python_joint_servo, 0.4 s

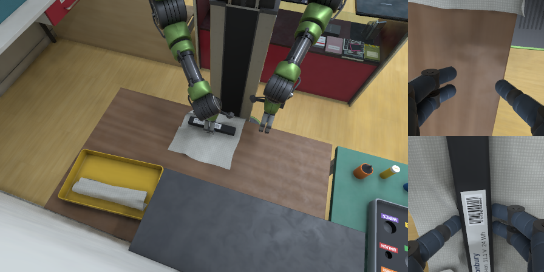R joints -40 -6 75 25 -101 38, 245 -23 21, -1 0 -100, 100 -1 0, 31, tips 0 -24 145, 12 24 146, -12 24 147. L joints -14 -32 104 5 -98 12, 208 188 62, 24 0 -97, -97 4 -24, 45, tips 0 31 146, 12 -31 147, -12 -31 147. Torso joints 833. Base. Camera 763 120 902, -45 -16 -88, -29 96 -2
right.servo_j([-0.695, -0.102, 1.317, 0.442, -1.768, 0.671])
right.gripper.move(0.031)
right.move_thumb(0.000, -0.024, 0.145)
right.move_index(0.012, 0.024, 0.146)
right.move_middle(-0.012, 0.024, 0.147)
left.servo_j([-0.248, -0.559, 1.819, 0.084, -1.709, 0.204])
left.gripper.move(0.045)
left.move_thumb(0.000, 0.031, 0.146)
left.move_index(0.012, -0.031, 0.147)
left.move_middle(-0.012, -0.031, 0.147)
torso.move(0.833)
base.move(0.000, 0.000, 0.000)

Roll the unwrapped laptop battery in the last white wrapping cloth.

right.servo_j([-0.687, -0.108, 1.346, 0.440, -1.790, 0.674])
right.gripper.move(0.017)
right.move_thumb(0.000, -0.007, 0.139)
right.move_index(0.012, 0.010, 0.142)
right.move_middle(-0.012, 0.009, 0.142)
left.move_index(0.012, -0.030, 0.147)
